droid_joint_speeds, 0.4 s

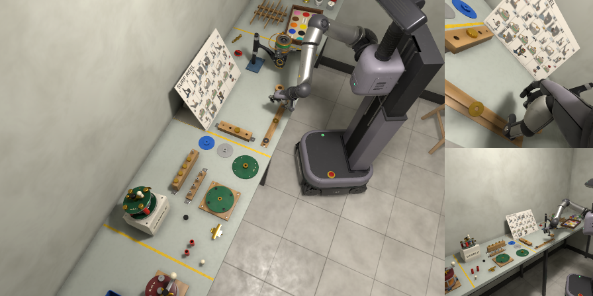R joints 120 1 54 99 -93 -77 131, 479 45 84, 0 -1 -100, 79 -61 0, 24, tips 13 14 90, 13 65 91, 5 36 62, -8 34 55. Torso joints 697. Base. Camera 797 1096 1515, -2 -50 -87, -100 4 0

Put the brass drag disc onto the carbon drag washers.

[-0.24, -0.23, -0.09, -0.25, -0.18, 0.15, -0.06, 0.70, 0.000, 0.000, 0.000, 0.000, 0.000, 0.000, 0.000, 0.000, 0.000, 0.000, 0.000, 0.000, 0.004, 0.000, 0.000, 0.000]
